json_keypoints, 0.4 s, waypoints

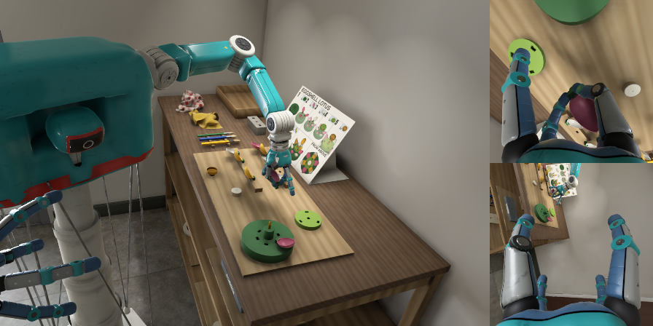R 490 -176 429, -6 97 -24, 92 15 37, 126, tips 0 -73 123, 72 0 123, 0 72 123, -72 0 123. L 289 552 122, 12 -1 -99, -24 -97 -2, 9, tips 0 11 123, 78 0 121, 0 -11 123, -80 0 120. Base. Camera 863 -262 769, -58 64 -51, 71 70 8
{"right": {"points": [497.7, -292.3, 458.2, 423.0, -187.4, 402.1, 557.0, -164.9, 455.8], "thumb": [0.0, -72.6, 123.2], "index": [72.4, 0.0, 123.3], "middle": [0.0, 72.4, 123.3], "ring": [-72.4, 0.0, 123.3]}, "left": {"points": [274.6, 553.0, 241.2, 285.3, 538.2, 121.7, 292.1, 566.1, 122.3], "thumb": [0.0, 11.1, 122.7], "index": [77.9, 0.0, 121.2], "middle": [0.0, -11.0, 122.9], "ring": [-80.4, 0.0, 119.9]}, "base": [0.0, 0.0, 0.000]}

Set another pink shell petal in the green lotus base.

{"right": {"points": [497.8, -292.0, 458.2, 423.0, -187.1, 402.1, 557.0, -164.6, 455.9]}, "left": {"points": [346.2, 462.7, 245.6, 348.0, 448.3, 126.0, 363.8, 460.6, 126.5], "thumb": [0.0, -7.0, 111.1], "index": [74.8, 0.0, 122.4], "middle": [0.0, 16.5, 102.5], "ring": [-75.2, 0.0, 121.7]}, "base": [0.2, 0.0, 0.000]}
